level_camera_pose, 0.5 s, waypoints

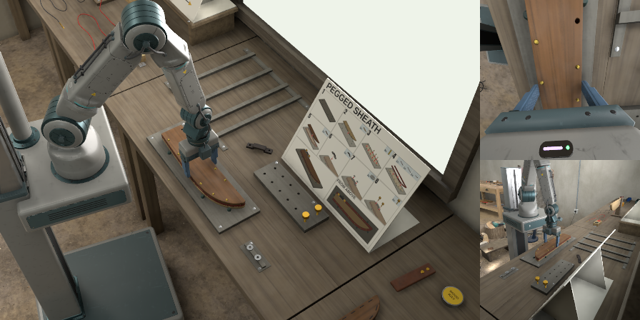R -131 1348 1163, 0 100 0, 83 0 55, 84. Base. Camera 2190, -1 75 66, 100 1 0
R467837541500600500583500555084 B500500500

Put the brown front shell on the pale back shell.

R467837541500600501584500554096
